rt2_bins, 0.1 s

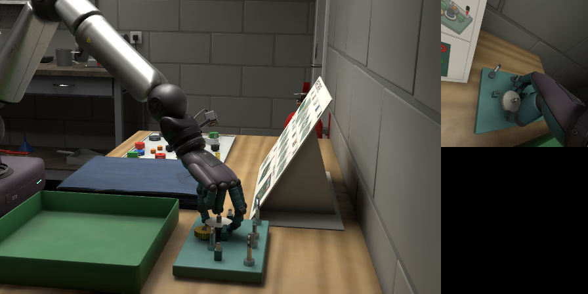R 631 -173 46, 0 0 -100, 87 -49 0, 44, tips 14 16 124, 24 75 125, 7 76 125, -10 43 56, -22 42 51. Base. Camera 735 -1097 412, -11 97 -24, 99 12 2

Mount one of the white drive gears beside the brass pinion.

0 128 128 130 128 128 128 174 128 123 128 128 130 128 128 131 128 128 128 128 128 128 128 128 128 128
